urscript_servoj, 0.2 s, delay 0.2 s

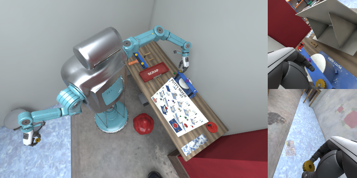R joints -11 -1 122 116 41 -95 -41, -104 -571 106, 0 1 -100, 42 -91 -1, 13, tips 15 27 124, 15 65 125, 7 45 63. L joints 93 82 -112 57 142 -58 -79, 414 610 187, 3 0 -100, -83 56 -2, 29, tips 15 -17 125, 15 -77 126, 6 -44 75. Torso joints 421. Base. Camera 429 -267 1107, -23 41 -88, 79 61 8
servoj([-0.1836, -0.0179, 2.1295, 2.0189, 0.7238, -1.6643, -0.7196]) # right
rq_move(221) # right
set_thumb([0.015, 0.027, 0.124]) # right
set_index([0.015, 0.065, 0.125]) # right
set_middle([0.007, 0.045, 0.063]) # right
servoj([1.6230, 1.4359, -1.9487, 0.9992, 2.4765, -1.0038, -1.3800]) # left
rq_move(179) # left
set_thumb([0.015, -0.017, 0.125]) # left
set_index([0.015, -0.077, 0.126]) # left
set_middle([0.006, -0.044, 0.075]) # left
set_torso([0.421])
set_base([0.000, 0.000, 0.0000])

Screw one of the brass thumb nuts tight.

servoj([-0.1836, -0.0180, 2.1295, 2.0201, 0.7238, -1.6649, -0.7190]) # right
rq_move(255) # right
set_thumb([0.017, 0.042, 0.120]) # right
set_index([0.017, 0.051, 0.121]) # right
servoj([1.5961, 1.4011, -1.9411, 0.9080, 2.5207, -1.0435, -1.4298]) # left
rq_move(177) # left
set_thumb([0.015, -0.016, 0.125]) # left
set_base([0.000, 0.000, -0.0003])
